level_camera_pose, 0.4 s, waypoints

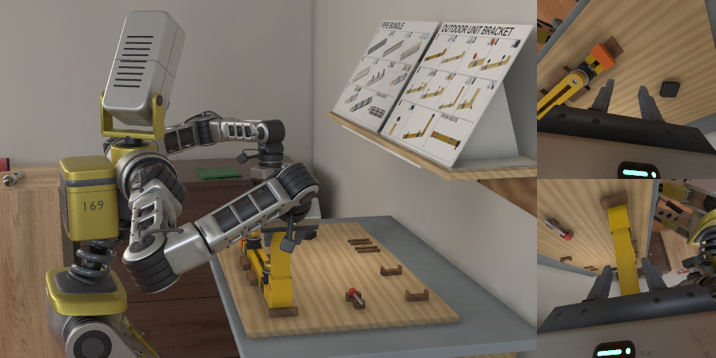R 25 448 1503, -12 70 71, -99 0 -17, 51. L 2 516 1998, 0 100 -1, 64 1 77, 43. Base. Camera 1431, 0 21 98, 100 1 0
R506612626488570571401500483051 L501629749500600499564501577043 B500500500

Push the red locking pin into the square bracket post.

R506610624488570571401500483051
